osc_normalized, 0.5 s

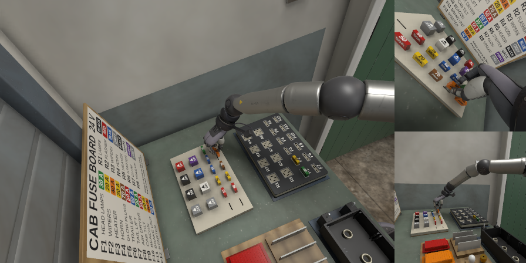R 528 -543 63, 0 0 -100, 100 2 0, 0, tips 13 31 104, 14 48 106, 5 37 54, -9 36 48. Base. Camera 619 -99 737, -7 -64 -77, -93 32 -19

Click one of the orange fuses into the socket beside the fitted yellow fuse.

[-0.522, 0.214, 0.117, -0.002, -0.006, -0.026, 1.00, 0.007, 0.001, 0.002, 0.000, 0.000, 0.000, 0.000, 0.000, 0.000, 0.000, 0.000, 0.000, 0.000, 0.000, 0.000]
